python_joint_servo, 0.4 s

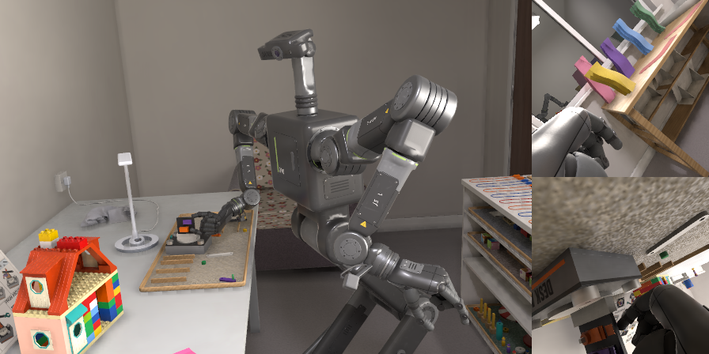R joints 38 94 -117 124 -90 -63 24, 270 -411 104, 94 -31 13, 33 74 -59, 27, tips 15 17 124, 15 76 126, 6 43 74, -10 41 66, -22 39 60. L joints 8 119 -62 126 62 -89 158, 46 622 170, -37 25 -89, 52 -74 -42, 35, tips 15 -12 124, 15 -81 125, 7 -44 74, -10 -41 66, -22 -39 60. Torso joints 283. Base. Camera 665 1323 696, -35 -90 -24, -92 38 -7
right.servo_j([0.668, 1.646, -2.048, 2.159, -1.569, -1.105, 0.424])
right.gripper.move(0.027)
right.move_thumb(0.015, 0.017, 0.124)
right.move_index(0.015, 0.076, 0.126)
right.move_middle(0.006, 0.043, 0.074)
right.move_ring(-0.010, 0.041, 0.066)
right.move_little(-0.022, 0.039, 0.060)
left.servo_j([0.136, 2.080, -1.085, 2.199, 1.090, -1.557, 2.754])
left.gripper.move(0.035)
left.move_thumb(0.015, -0.012, 0.124)
left.move_index(0.015, -0.081, 0.125)
left.move_middle(0.007, -0.044, 0.074)
left.move_ring(-0.010, -0.041, 0.066)
left.move_little(-0.022, -0.039, 0.060)
torso.move(0.283)
base.move(0.000, 0.000, 0.000)

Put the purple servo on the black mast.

right.servo_j([0.679, 1.651, -2.029, 2.153, -1.558, -1.077, 0.434])
right.gripper.move(0.028)
right.move_thumb(0.015, 0.018, 0.124)
right.move_index(0.016, 0.076, 0.125)
right.move_little(-0.021, 0.039, 0.060)
left.move_middle(0.006, -0.044, 0.073)
left.move_ring(-0.010, -0.041, 0.065)
left.move_little(-0.021, -0.039, 0.060)
